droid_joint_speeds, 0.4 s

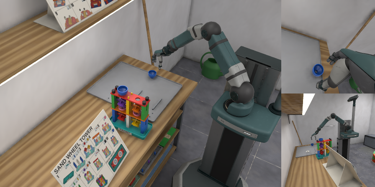R joints 110 47 89 7 12, -149 -628 146, 12 -5 -99, -50 -86 -1, 72, tips 15 4 125, 21 90 125, 4 90 125. Torso joints 674. Base. Camera 1272 234 1332, -62 -43 -66, -59 81 3

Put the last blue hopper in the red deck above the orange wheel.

[0.00, 0.43, -0.43, -0.02, 0.02, 0.25, 0.000, 0.000, 0.000, 0.000, 0.000, 0.000, 0.000, 0.000, 0.000, 0.000, 0.000, 0.000, 0.000]
